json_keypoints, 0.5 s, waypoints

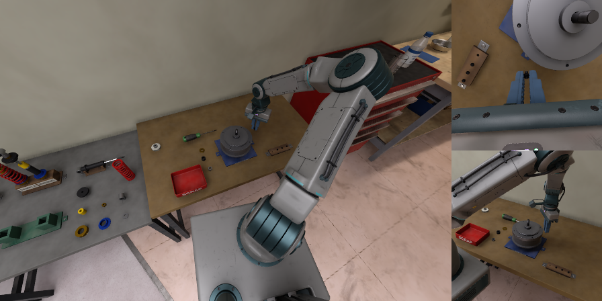R 545 -137 136, 0 1 -100, 63 78 0, 8. Base. Head -12 55. Camera -6 135 796, 55 -12 -82, -22 -98 0
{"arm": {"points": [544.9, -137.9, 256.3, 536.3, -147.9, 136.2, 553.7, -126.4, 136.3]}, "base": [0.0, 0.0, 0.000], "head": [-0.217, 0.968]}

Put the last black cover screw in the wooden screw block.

{"arm": {"points": [474.9, -220.0, 207.2, 467.8, -226.3, 87.2, 481.9, -211.6, 87.3]}, "head": [-0.216, 0.968]}
